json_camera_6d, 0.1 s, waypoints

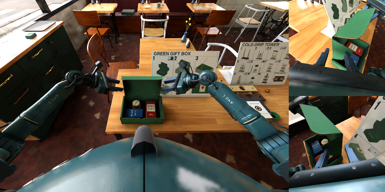R 109 -56 608, -73 8 68, 40 -75 53, 49. L -137 -56 609, 72 9 68, 41 74 -53, 49. Base. Head 0 50. Camera 618, 0 -64 -77
{"right": {"position": [0.109, -0.056, 0.608], "rotation": [-0.551, -0.659, -0.512, 0.403, -0.747, 0.528], "gripper": 0.049}, "left": {"position": [-0.137, -0.056, 0.609], "rotation": [0.552, -0.668, -0.499, 0.414, 0.739, -0.532], "gripper": 0.049}, "base": [0.000, 0.000, 0.000], "head": [-0.001, 0.872]}

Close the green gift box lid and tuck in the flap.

{"right": {"position": [0.107, -0.063, 0.609], "rotation": [-0.584, -0.561, -0.587, 0.245, -0.811, 0.532], "gripper": 0.057}, "left": {"position": [-0.133, -0.063, 0.610], "rotation": [0.587, -0.571, -0.574, 0.256, 0.804, -0.537], "gripper": 0.057}, "base": [0.000, 0.000, 0.000], "head": [0.007, 0.870]}
